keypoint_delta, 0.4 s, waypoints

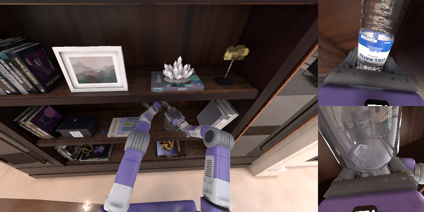R 98 674 665, -51 0 86, -86 0 -51, 85. L 35 585 718, 54 0 84, 37 -90 -23, 66. Camera 907, 0 67 74, 100 0 0

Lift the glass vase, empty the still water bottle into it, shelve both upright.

R500498499491499496508499506 L500499499498506502502496499
